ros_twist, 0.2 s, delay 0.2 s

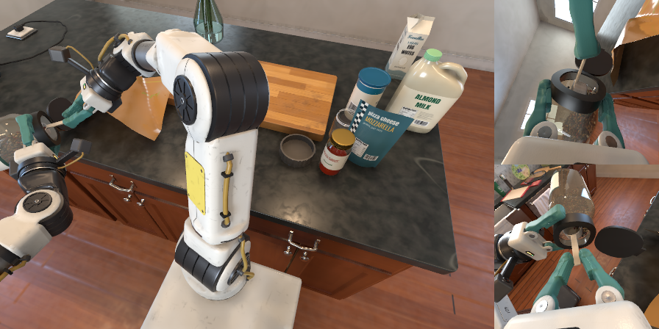R 437 -323 285, 61 62 -49, 70 -71 -3, 8. L 475 -268 275, 72 -69 1, -2 -2 -100, 70. Camera -34 -71 662, 18 -55 -82, -95 -32 0

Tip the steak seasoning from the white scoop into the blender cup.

right_twist: {linear: {x: -0.083, y: -0.082, z: 0.010}, angular: {x: -0.04, y: 0.05, z: -0.02}}
right_gripper: {position: 0.000}
left_twist: {linear: {x: -0.001, y: -0.002, z: 0.000}, angular: {x: 0.00, y: 0.00, z: 0.00}}
left_gripper: {position: 0.060}
